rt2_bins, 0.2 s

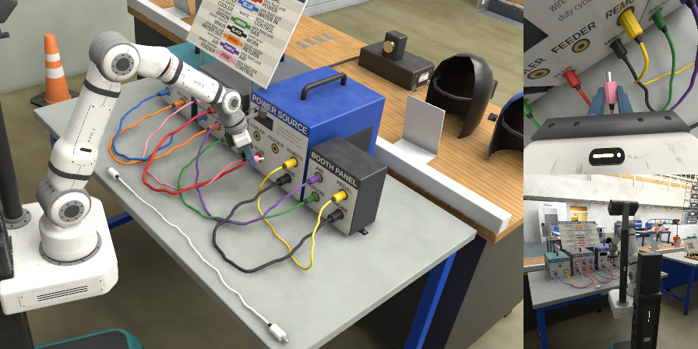R 615 96 133, 39 -6 -92, -14 -99 1, 21. Base. Camera 35 -1289 1162, 33 74 -59, 93 -36 7

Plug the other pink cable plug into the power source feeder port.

0 132 130 132 128 128 157 255 128 128 128
